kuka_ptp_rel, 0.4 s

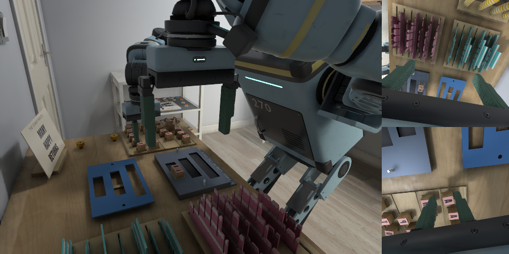R joints 140 26 -113 92 -74 76 -32, 548 -128 58, -1 -1 -100, 100 5 -1, 34. L joints 142 37 -86 69 99 -111 121, 596 293 255, 0 1 -100, 100 -5 0, 110. Torso joints 331. Base. Camera 752 587 398, -44 -82 -38, -89 46 3

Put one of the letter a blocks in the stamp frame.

R: PTP_REL {A1 -0.57, A2 2.03, A3 -0.27, A4 -0.06, A5 -0.69, A6 -0.24, A7 -2.55}
L: PTP_REL {A1 0.00, A2 -0.06, A3 -0.01, A4 -0.05, A5 -0.01, A6 0.00, A7 0.01}
